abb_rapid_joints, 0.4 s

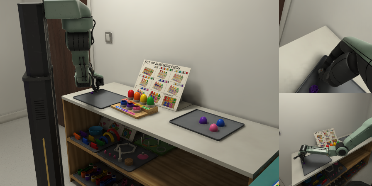R joints -87 41 57 -29 -67 47, 208 751 789, 6 6 -100, 72 69 9, 0, tips 19 42 148, 22 68 150, 8 52 86, -13 48 76. Torso joints 566. Camera 45 -1455 1468, 21 93 -31, 97 -23 -1
MoveAbsJ [-86.5,41.0,56.7,-29.4,-67.0,46.8], vmax, fine, tool0;
g_MoveTo 0.0;
Set_thumb [19.5,41.9,148.3];
Set_index [22.0,68.0,150.0];
Set_middle [7.9,52.4,85.9];
Set_ring [-13.5,48.5,76.2];
Set_torso [565.6];

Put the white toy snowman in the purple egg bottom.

MoveAbsJ [-85.7,37.8,67.4,-27.7,-73.1,42.3], vmax, fine, tool0;
Set_thumb [20.5,53.9,145.3];
Set_index [23.9,56.3,146.3];
Set_middle [7.9,52.5,79.5];
Set_ring [-13.5,49.5,71.0];
